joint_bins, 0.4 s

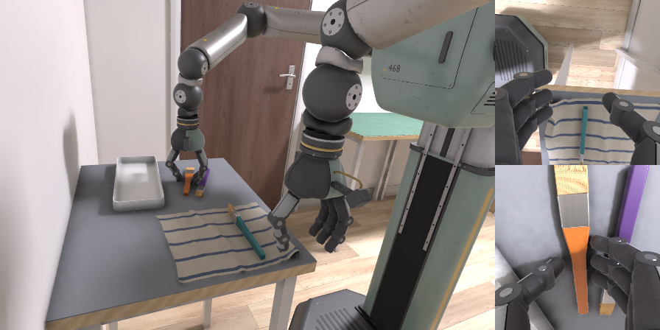R joints 96 36 -124 82 -61 10 -27, 583 -282 18, -2 1 -100, -96 27 2, 28, tips 0 -24 144, 23 23 147, 0 22 146, -23 23 147. L joints 112 32 -126 111 -61 9 -14, 491 177 102, 0 0 -100, 100 1 0, 55, tips 0 37 145, 23 -36 146, 0 -36 146, -23 -36 146. Torso joints 711. Base. Camera 754 513 380, -38 -85 -36, -92 38 9

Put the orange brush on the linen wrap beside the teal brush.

127 127 128 127 129 129 126 50 128 130 128 128 125 128 128 126 128 128 126 128 128 128 128 127 128 128 128 113 128 128 128 128 128 128 128 128 128 128 128 128 128 128 128 128
